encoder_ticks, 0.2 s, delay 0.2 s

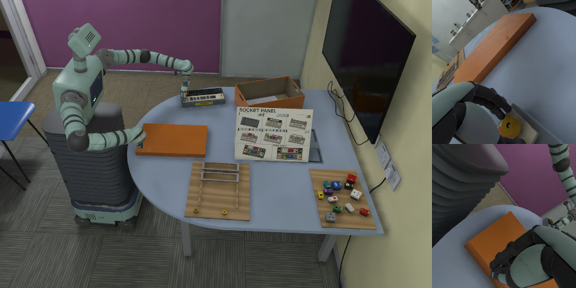R joints 74 85 -81 119 138 -56 -54, 379 -219 132, 0 0 -100, -17 99 0, 0, tips 13 35 104, 20 41 105, 5 41 105. L joints 52 62 -45 64 139 -91 -60, 529 354 61, -1 1 -100, -3 100 1, 37, tips 13 -14 104, 20 -64 105, 5 -65 106. Torso joints 218. Base. Camera 874 -1530 1419, -5 73 -68, 100 8 2
2888,3019,1122,3406,3617,1410,1433,0,13,35,104,20,41,105,5,41,105,2642,2749,1533,2771,3631,1012,1362,37,13,-14,104,20,-64,105,5,-65,106,218,0,0,2048

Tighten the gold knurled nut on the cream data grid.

2888,3018,1122,3405,3617,1409,1434,0,13,38,103,19,39,104,6,40,104,2536,2908,1488,3085,3226,1542,1941,38,13,-14,104,20,-64,105,5,-65,106,218,0,0,2048
